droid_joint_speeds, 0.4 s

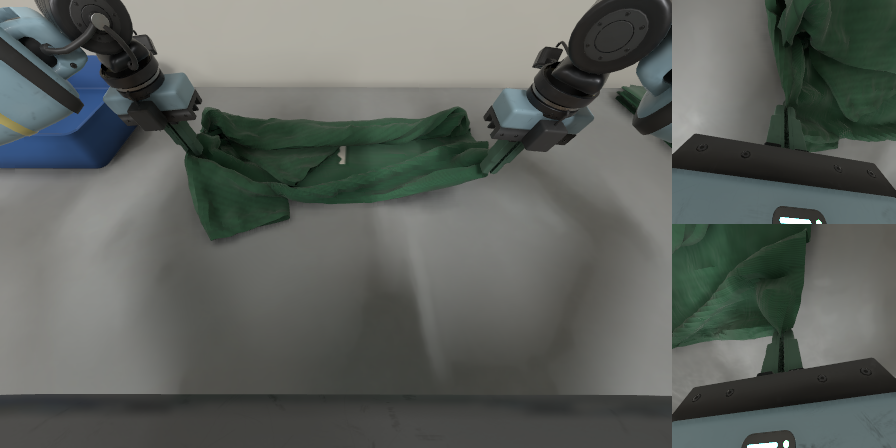R joints 123 51 -79 100 90 -92 49, 558 -265 91, 12 10 -99, 0 -100 -10, 4. L joints 118 44 -72 88 -95 95 -137, 607 262 88, 13 -10 -99, -1 -100 10, 3. Torso joints 302. Base. Head 0 54. Camera 219 0 392, 58 0 -81, 0 -100 0

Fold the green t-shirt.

[0.15, -0.01, 0.18, -0.08, 0.03, -0.04, -0.02, 0.95, 0.16, 0.04, 0.15, 0.03, 0.04, 0.03, 0.03, 1.00, 0.000, 0.000, 0.000, 0.000, 0.00, 0.00]
